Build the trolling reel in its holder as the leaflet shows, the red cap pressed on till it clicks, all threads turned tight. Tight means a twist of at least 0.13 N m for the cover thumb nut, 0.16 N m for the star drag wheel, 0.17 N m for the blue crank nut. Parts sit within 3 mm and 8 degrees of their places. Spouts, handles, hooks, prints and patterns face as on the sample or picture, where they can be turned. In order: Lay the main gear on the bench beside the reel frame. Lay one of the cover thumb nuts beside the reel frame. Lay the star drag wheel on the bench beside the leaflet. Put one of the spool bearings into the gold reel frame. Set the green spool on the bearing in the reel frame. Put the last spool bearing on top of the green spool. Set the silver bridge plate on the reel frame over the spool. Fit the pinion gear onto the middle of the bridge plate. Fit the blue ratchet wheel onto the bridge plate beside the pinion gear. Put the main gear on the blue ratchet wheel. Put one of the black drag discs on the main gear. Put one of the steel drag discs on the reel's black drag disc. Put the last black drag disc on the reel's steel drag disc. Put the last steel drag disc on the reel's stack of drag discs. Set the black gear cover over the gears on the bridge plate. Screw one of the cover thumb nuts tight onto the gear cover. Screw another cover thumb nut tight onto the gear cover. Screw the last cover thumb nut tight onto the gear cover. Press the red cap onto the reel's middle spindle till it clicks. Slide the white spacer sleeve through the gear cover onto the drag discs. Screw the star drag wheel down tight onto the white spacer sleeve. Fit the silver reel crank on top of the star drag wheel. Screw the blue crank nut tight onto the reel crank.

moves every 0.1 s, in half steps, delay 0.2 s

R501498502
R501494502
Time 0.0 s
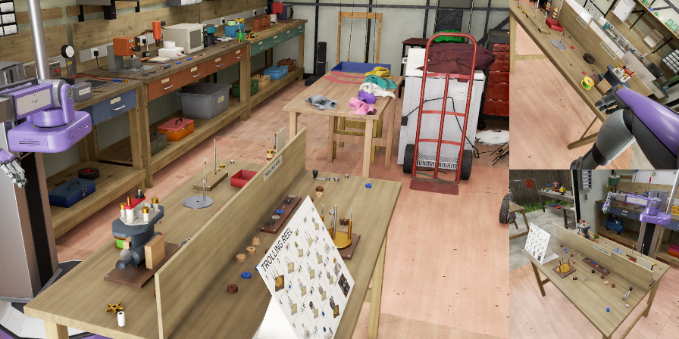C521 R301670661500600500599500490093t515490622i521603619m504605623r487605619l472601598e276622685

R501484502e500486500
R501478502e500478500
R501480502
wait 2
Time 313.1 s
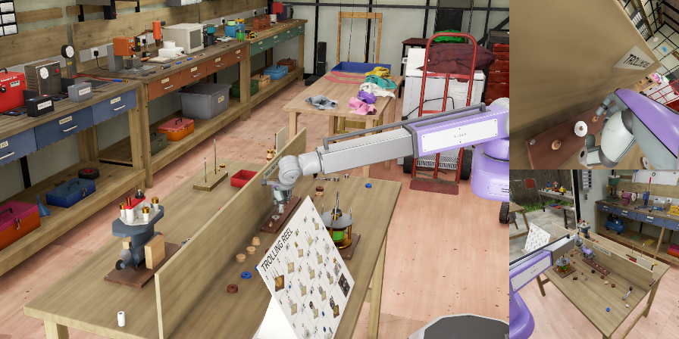C521 R521715701500600500483500599019t517521605i517575605m506536587r491532578l482532570e554660678

R502528501
R502516501
hold
hold
Rt500503499i500497500
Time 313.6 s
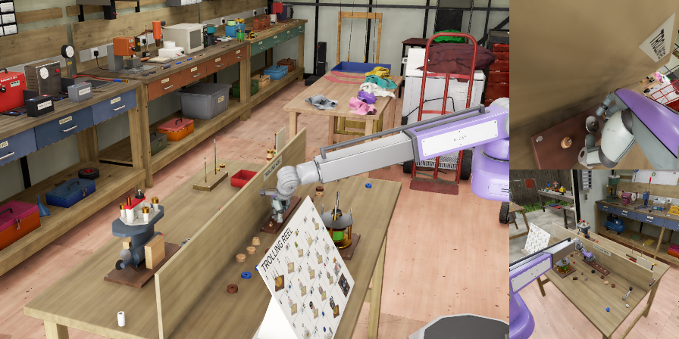C521 R521724701500600500483500599019t517521605i517575605m506536587r491532578l482532570e553667678

Rt501507499i501493500
Rt501510499i501490500
Rt500502500i500499500
Rt500501499i500498499m500499497r500499497l501500498
Rt499494500i500498500m500501500r500500499l500501500
Ri501496500
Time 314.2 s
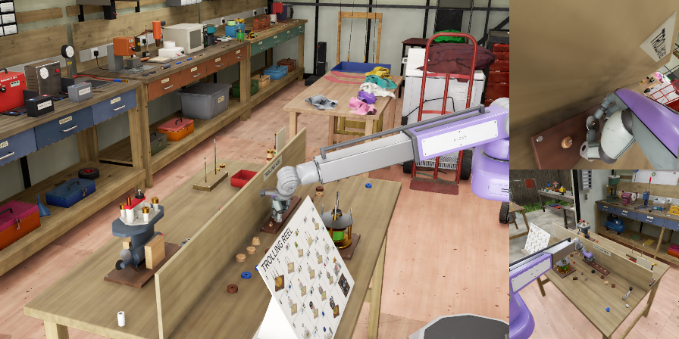C521 R520723701500600500483500599008t518529604i518567605m506536587r491532578l482532570e553667678

Ri501496500r500500501
Rt501504499i500499499m500499500r500500499
Rt501507499i500498499m500498496r500499496l501499497
hold
Rt500500501i500499501m500501501r500500501l500500501
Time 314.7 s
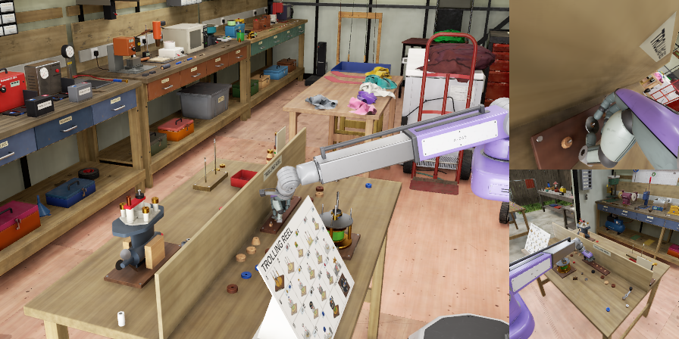C521 R520723701500600500483500599011t517524604i519565605m506536586r491531578l482533570e553667678

Rt500501501
Rt500499500
Rt500503499i500496498m500500499r500500498l501500500
Rt500503499m500498496r500499496l501499496
Rl502499496
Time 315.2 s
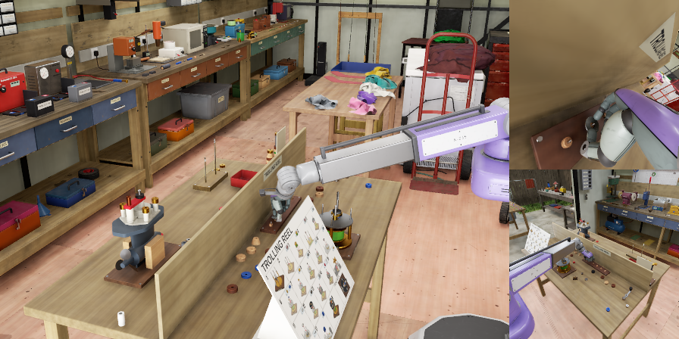C521 R520723701500600500483500599005t518530604i518564605m506536586r491531578l482532570e553667678

Rt500501501i500502501m500501502r500500501l500501502
Rl500501502
hold
Ri499502501l500500502
Rl500500502
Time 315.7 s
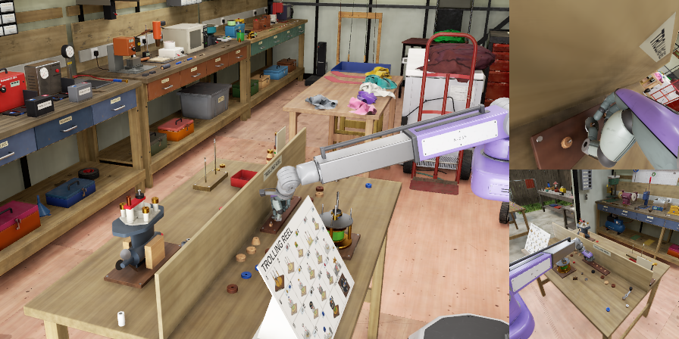C521 R520723701500600500483500599002t518533604i518563605m506536586r492531577l482532569e553667678

Rt500495501i499505501
Rt499490501i499507500
Rt498486502i499509500
Ri499508500
Rt500495501
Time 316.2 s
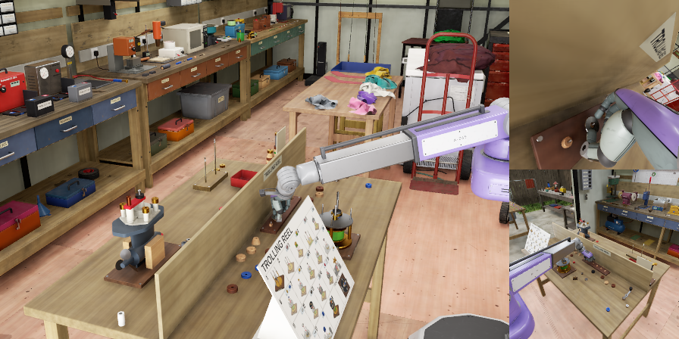C521 R520723701500600500483500599009t517528604i517568606m506537586r492531578l482532570e553667678

hold
Rt501501500
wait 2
R506474501
R510452503t500501499i500499499
R511440504
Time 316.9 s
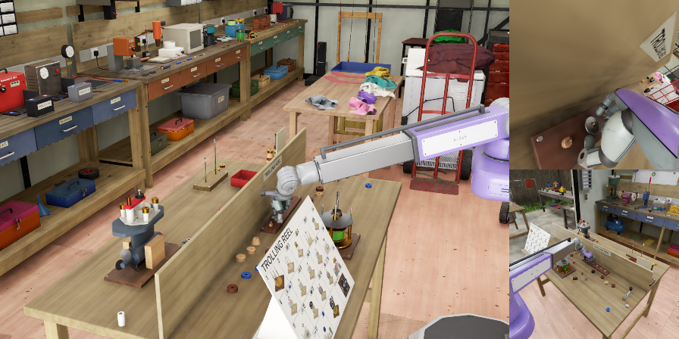C521 R520723701500600500483500599022t517520606i517576606m506537586r492531578l482532570e553667678

R507448504t500501499
R503464502
hold
hold
hold
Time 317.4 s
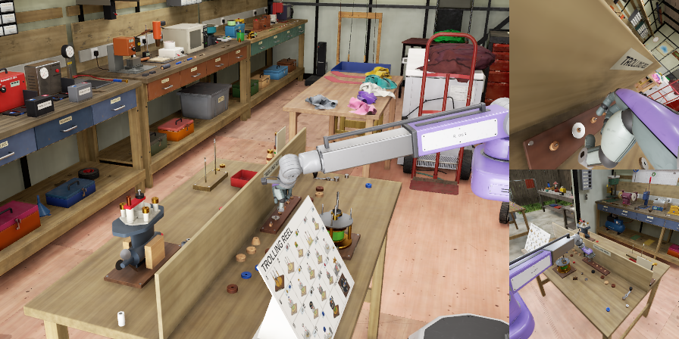C521 R522712702500600500483500599020t517521605i517575605m506537586r492531578l482532570e555658678

R498514499
R498530496
R496542495
R497540498499502502500
R498534499
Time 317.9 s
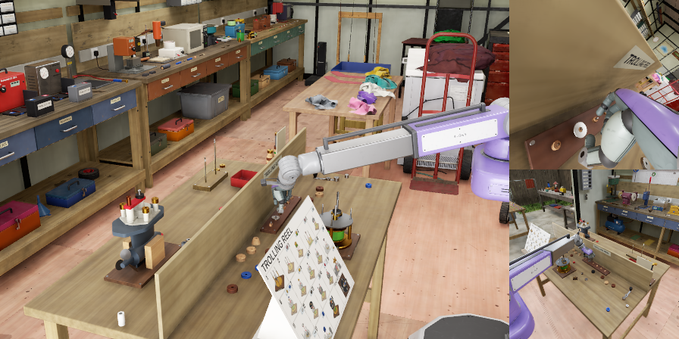C521 R521715702500600500483500599020t517521605i517575605m506537586r492531578l482532570e554660678

R500528500
R502516501
R502504501
hold
Rt500503499i500497500
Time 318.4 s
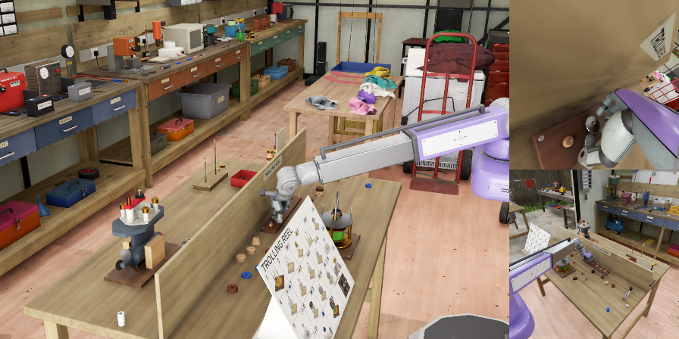C521 R520724701500600500484500599020t517521605i517575605m506537586r492531578l482532570e553667677

Rt501507499i501493500
Rt501510499i501490500
R502498501t500503500i500499500
Rt500502499i500498499m500499497r500499497l501500498
Rt499496500i500499500m500499500r500500499l500500501
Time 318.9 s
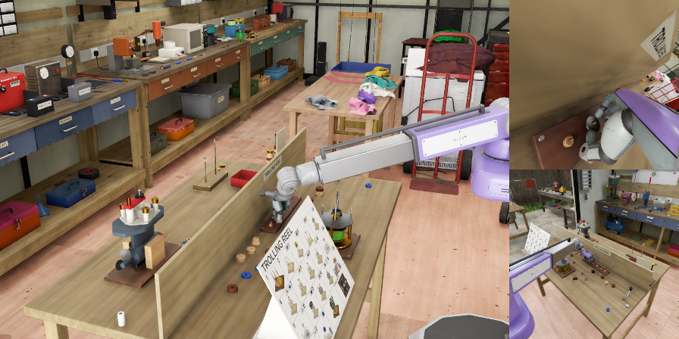C521 R520724701500600500484500599009t518528604i518568605m506537586r492531578l482532570e553667677

Rt500499500i501495499m500499498r500499497l501500499
Rt500500499i501495499m500498496r500499496l501499497
Rt501502500i500501500m500501502r500500501l500501501
Rt500505500m500501503
Rt500501500i500499500
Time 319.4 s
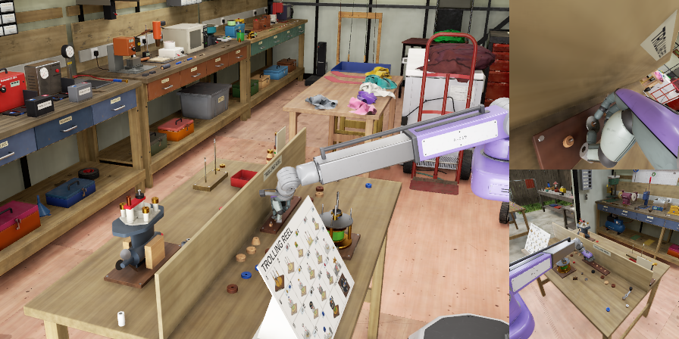C521 R520724701500600500484500599008t517527603i518565604m506535583r492530575l482531567e553667677

Rt500502499i500495499m500499498r500500498l501500499
Rm500498496r500499496l501499496
R502496501t501502499i501496499m500498496l502499496
R502488501t501503500i501496499m500498496r500499496l501499496
R502476501m500498496r500499496l501499496
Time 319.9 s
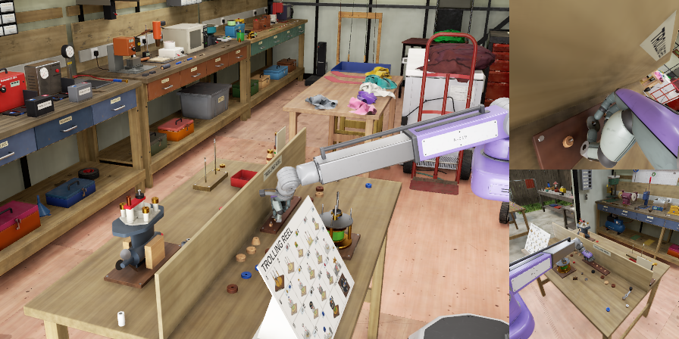C521 R520724701500600500484500599005t518529603i518565604m506535584r492530575l482532567e553667677

R502470501t499503499i500495498m500499496r500499496l501499496
R503468499m500499496r500499496l501500497
R509468493500498500500m500499496r500499496l501500498
R516462484500496500500
R533452471500490500500m500500497r500500497l500500499
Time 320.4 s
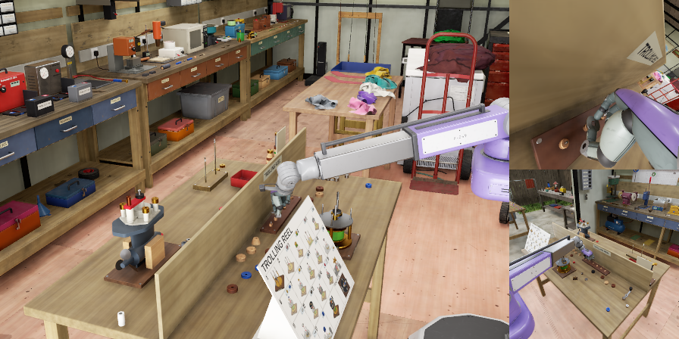C521 R520718701499600500484500599003t518530604i518565605m507533578r492529570l483531561e553663677

R552440459500484500500
R572436457500474500500
R582434460500468500500i501495497m500501499r500500497
R588434462500468500500
R586430458500474500500
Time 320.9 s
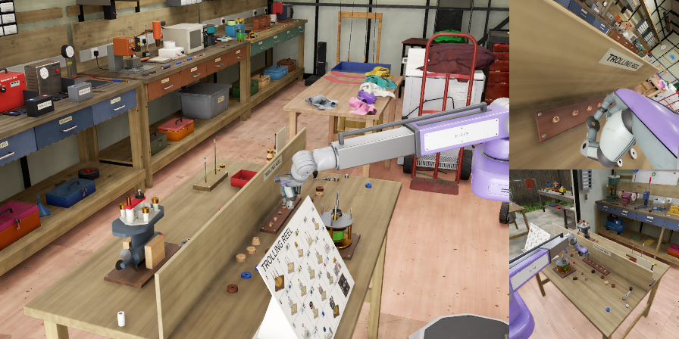C521 R531706692499600500471500596003t518530604i518565605m507532574r492529568l483531560e566653672

R578426455500482500500
R572424452500488500500
R570424449
R570428444498494499500
R575448444499486497500
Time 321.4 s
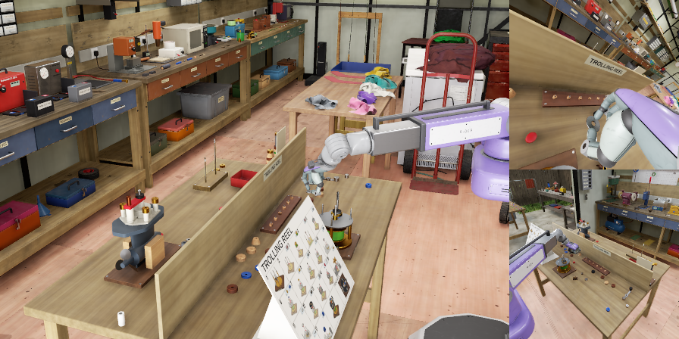C521 R551688681499600500454499589004t518530604i518565605m507533574r492529567l483531559e590638666

R579470449499476497500
R568494459500472500500
R551506472500474500500
R529508487498484499500
R512502495498494499500
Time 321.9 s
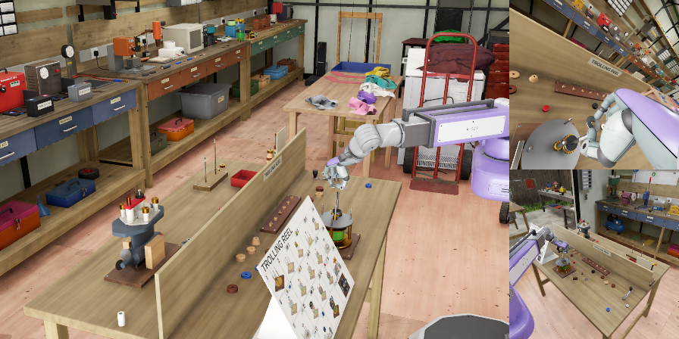C521 R567679670499600500442500582004t518530604i518565605m507533574r492529567l483531559e610629658

hold
hold
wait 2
R501500503
hold
hold
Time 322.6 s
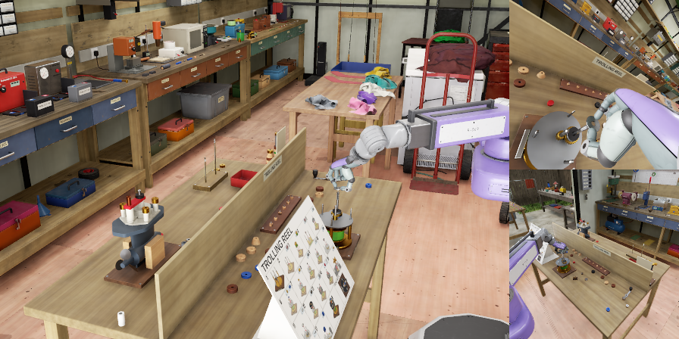C521 R571681668500600500437500577004t518530604i518565605m507533574r492529567l483531559e615630658

R501498503t498502499i501494497r499501498
hold
hold
R502500501508500507500
R503502499515500514500
R503504499518500517500
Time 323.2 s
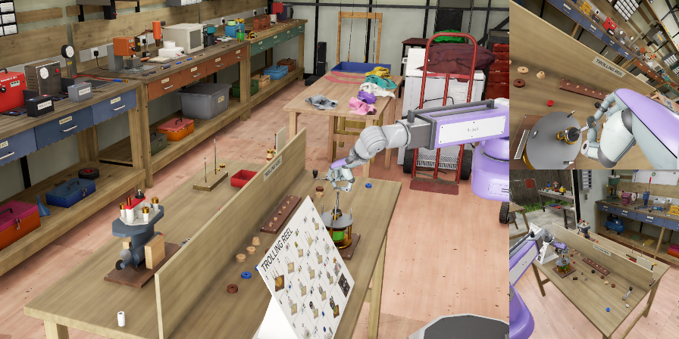C521 R570681668500600500437500577004t517530604i518565605m507533574r492529567l483531559e615630658

R503504499516500516500
R502502501510500511500
hold
R502500501502500501500
hold
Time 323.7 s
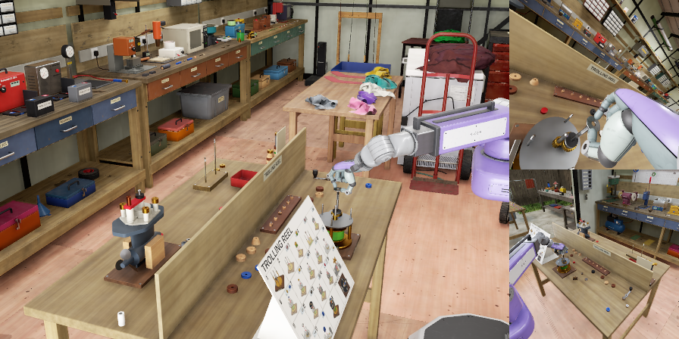C521 R570682668488599512438484576004t517530604i518565605m507533574r492529567l483531559e619635654

hold
R502508501
R502516501502500501500
hold
R502504501
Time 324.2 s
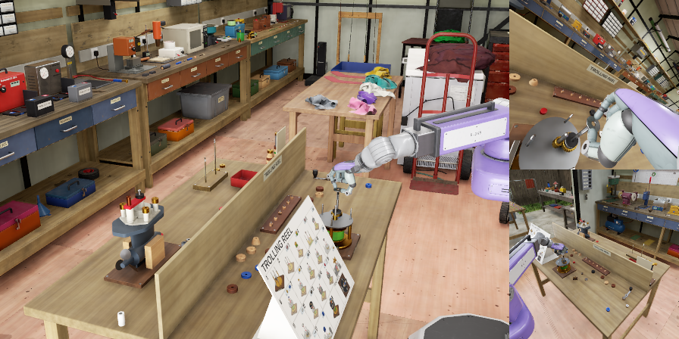C521 R570682668488598512438483576004t517530604i518565605m507533574r492529567l483531559e619636653

hold
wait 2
R502502501
R502504501
hold
R501500503
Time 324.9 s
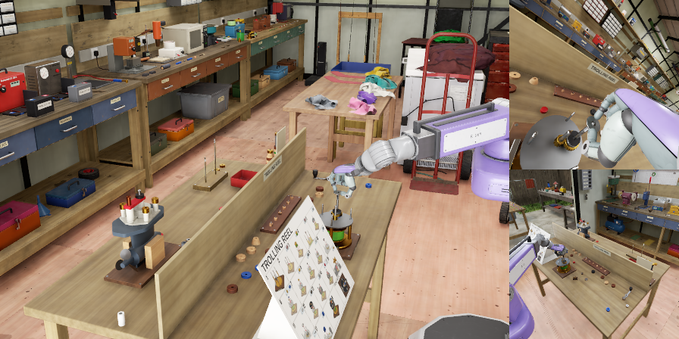C521 R570684668488598513438482576004t517530604i518565605m507533574r492529567l483531559e620638653

hold
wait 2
R502514501496500495500
R501532503491500492500
R499546502487500487500
R499548502485500486500
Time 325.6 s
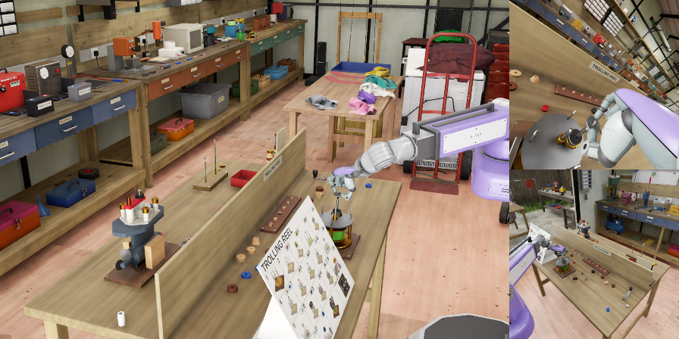C521 R570687668490599512437484576004t517530604i518565605m507533574r492529567l483531559e619639653

R501546503487500487500
R501540503488500488500
R501528503492500493500
R501520503
hold
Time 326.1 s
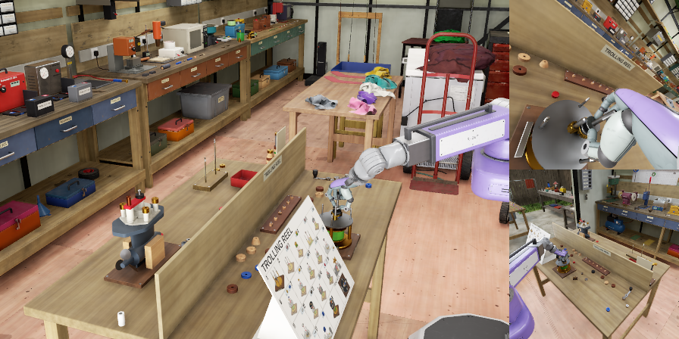C521 R570698668499600502437498577004t517530604i518565605m507533574r492529567l483531559e615644657

hold
hold
Rt500501499i501495498r500500499
Rt500501500i500498500
Rt500499500i500501500r499500500l499500500
Rr499500500l499500500
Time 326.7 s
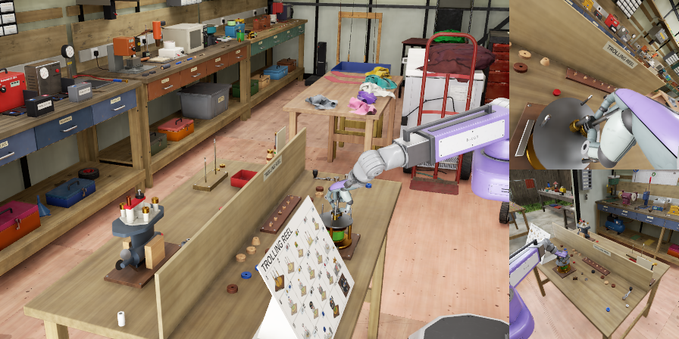C521 R570700668500600500437500577004t517530604i518565605m507533574r492529567l483531559e614646658

Rt500499500i500502500r500500499l501500500
Rt500498500r501500500l501500500
Rt499497500i499504501
R502500501t499493501i498508501m500501503r500500503l500500503
Ri498510501m500502508r500500505l500501506
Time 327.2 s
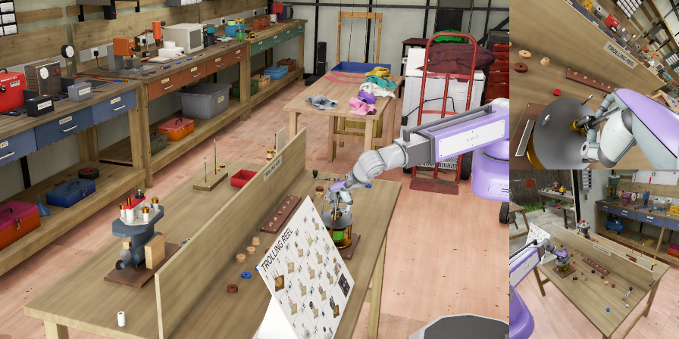C521 R570700668500600500437500577006t517529604i518566604m507533574r492529567l482530559e614646658

Rt500496500i499506500m500502508r500500506l500501505
Rt500498500i500501500m500502507r500500505l501500506
Ri500499500m500501506r499501503l501500505
Rr499501503l500501502
Rm500501502r499501502l500501502
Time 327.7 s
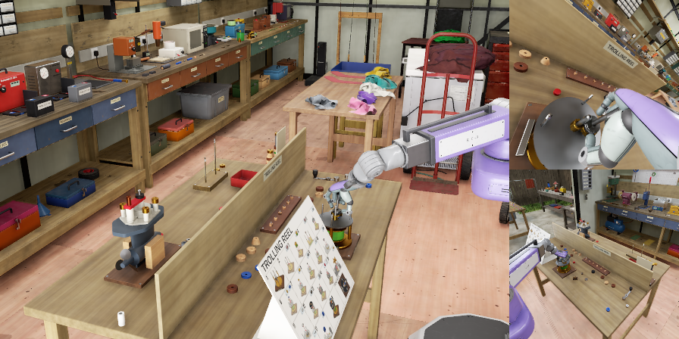C521 R570700668500600500437500577018t517522605i517575605m507535582r492529573l482531565e614646658

Rm500501502r500501502l500501502
Rr500501502
Rl500501502
Rl500501502
R501484503
R501458503
R502432501
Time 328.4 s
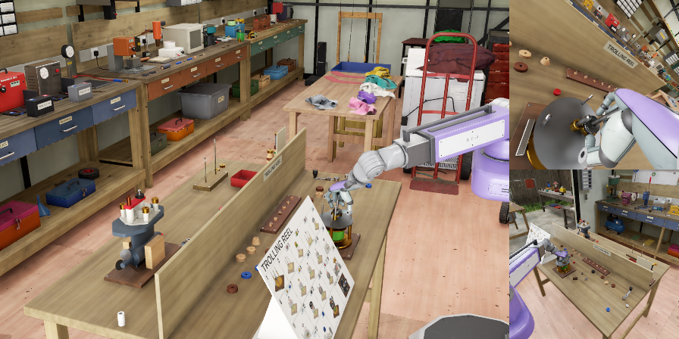C521 R570700668500600500437500577019t516521605i517575605m507536587r491531578l482532570e614646658

R502414501
R500416519
R498428550
R498448582
R496460605
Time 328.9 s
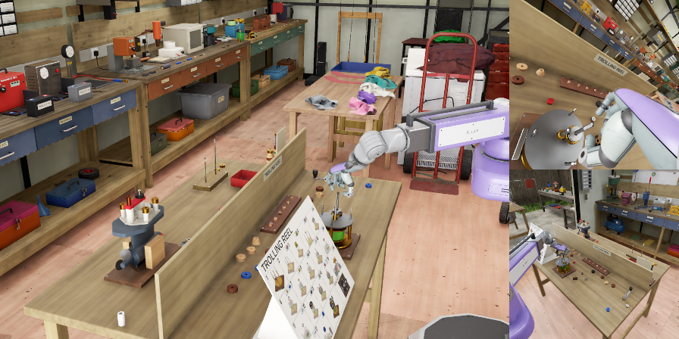C521 R570683670500600500437500577019t516521605i517575605m507536587r491531578l482532570e614633659

R495468614
R495476618
R495480618
R495484618
R496486616
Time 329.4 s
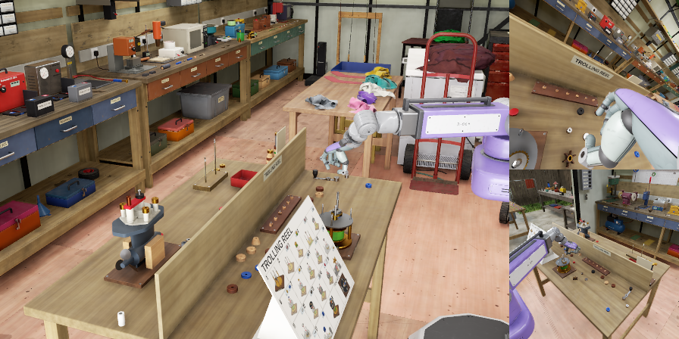C521 R569675696500600500436500577019t516521605i517575605m507536587r491531578l482532570e614625679

R497488619
R497486619
R495486618
R496486616
R495488618
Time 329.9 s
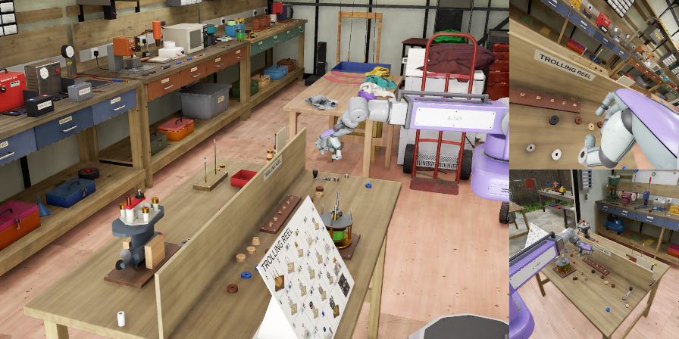C521 R567672724500600500436501577019t516521605i517575605m507536587r491531578l482532570e613623702

R495492618
R496496616
R498498606
R498498585
R500500556
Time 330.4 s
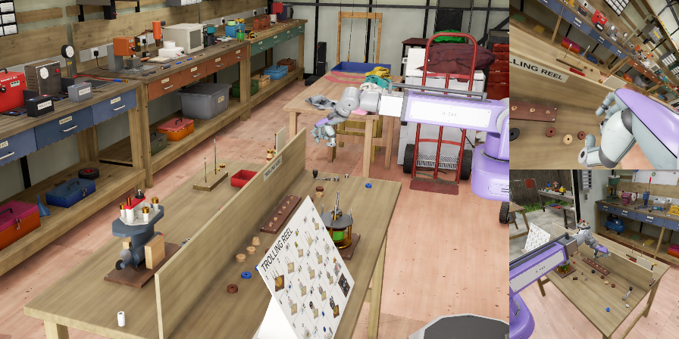C521 R566670753500600500436500577019t516521605i517575605m507536587r491531578l482532570e611621725

R501500526
hold
hold
hold
hold
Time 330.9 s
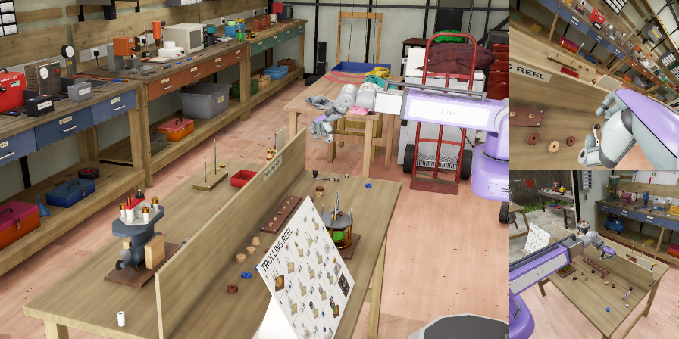C521 R565670763500600500437500577019t516521605i517575605m507536587r491531578l482532570e610621735

R503498499
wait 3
Rt500500501i500501502
Rt501495507i499507509m499505509
Rt503486513i502518514m498525528
Rt499476515i503525511m499545534
Rt496475510i505519505m501556525
Rt498482504i505509501m502546510
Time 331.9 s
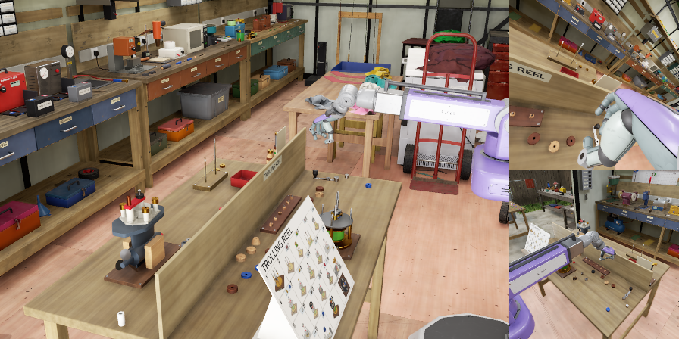C521 R565670762500600500437500577025t517519609i516579611m506539592r491531578l482532570e610621735

Rt501491501i505503500
Ri503503500m500513500
Rt499499500m500505500
B501502500
B502507500
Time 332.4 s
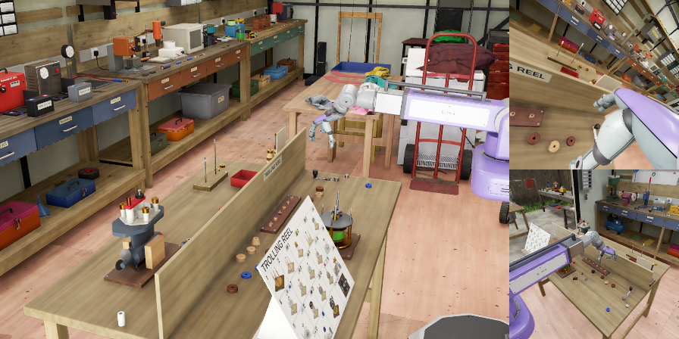C521 R565670762500600500437500577093t517490622i524602620m506603623r491531578l482532570e610621735

R501498498 B505515500
B508524500
B510533500
B512540501
B515546501
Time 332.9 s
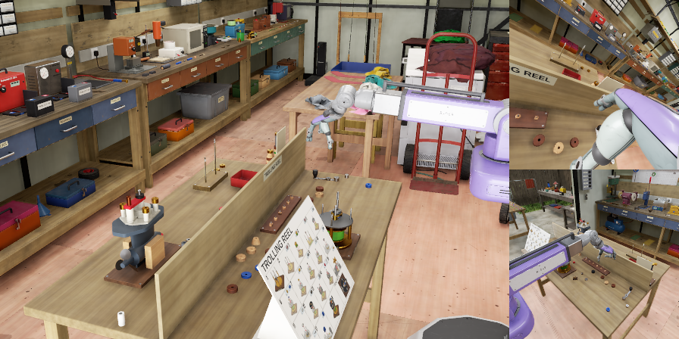C521 R562670758500600500437500577093t515490622i524604619m506605623r491531578l482532570e606621730

B517553500
B519558500
B520563501
B521566501
B522568500
